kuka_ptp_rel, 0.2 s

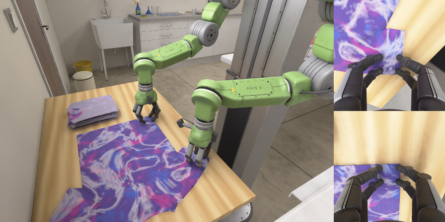R joints -15 -58 81 57 151 96 -20, 325 -131 16, 1 0 -100, -99 -11 -1, 28, tips 18 -22 147, 18 22 146, -18 22 147, -18 -22 146. L joints -18 -61 43 103 32 -103 88, 210 155 16, 0 0 -100, -79 -62 0, 29, tips 18 22 146, 18 -22 147, -18 -22 146, -18 23 146. Torso joints 796. Base. Camera 465 533 518, -28 -78 -57, -94 33 1

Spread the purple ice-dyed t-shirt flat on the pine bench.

R: PTP_REL {A1 0.08, A2 0.05, A3 0.55, A4 -0.40, A5 -0.11, A6 0.25, A7 -0.18}
R: GRIP(0.0)
R: SET_thumb({thumb_x 0.0, thumb_y 14.2, thumb_z -5.2})
R: SET_index({index_x 0.0, index_y -18.9, index_z -7.6})
R: SET_middle({middle_x 0.0, middle_y -18.9, middle_z -8.6})
R: SET_ring({ring_x 0.0, ring_y 19.4, ring_z -8.6})
L: PTP_REL {A1 0.57, A2 0.21, A3 -0.14, A4 0.37, A5 0.26, A6 -0.57, A7 -0.30}
L: GRIP(0.0)
L: SET_thumb({thumb_x 0.0, thumb_y -14.6, thumb_z -5.7})
L: SET_index({index_x 0.0, index_y 20.5, index_z -9.2})
L: SET_middle({middle_x 0.0, middle_y 20.0, middle_z -9.1})
L: SET_ring({ring_x 0.0, ring_y -20.3, ring_z -9.1})
SET_torso({t1 -1.7})
